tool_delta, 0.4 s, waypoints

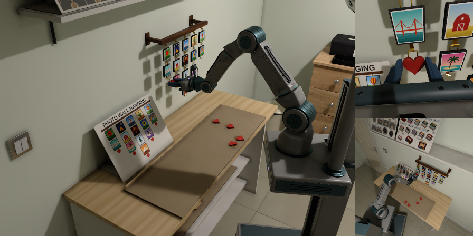R -33 746 1660, -82 18 55, 56 1 83, 45. Base. Camera 1061, -1 50 86, 100 1 0

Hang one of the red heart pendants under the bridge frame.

R504499517500501500492 B500500500
